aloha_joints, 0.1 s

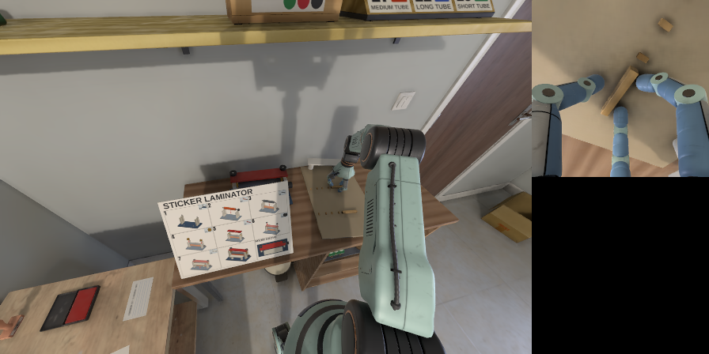R joints 31 56 69 3 52 -22, 525 -330 24, -2 1 -100, 98 -19 -2, 41, tips 0 -28 147, 25 14 147, -25 15 147. Torso joints 312. Base. Camera 47 188 715, 67 -19 -72, -27 -96 0
[0.548, 0.973, 1.205, 0.048, 0.911, -0.382, 0.29, 0.000, -0.028, 0.147, 0.025, 0.014, 0.147, -0.025, 0.015, 0.147, 0.312, 0.000, 0.000, 0.000]

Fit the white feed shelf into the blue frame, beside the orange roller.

[0.549, 0.961, 1.241, 0.049, 0.887, -0.384, 0.29, 0.000, -0.028, 0.147, 0.025, 0.014, 0.147, -0.024, 0.015, 0.147, 0.312, 0.000, 0.000, 0.000]
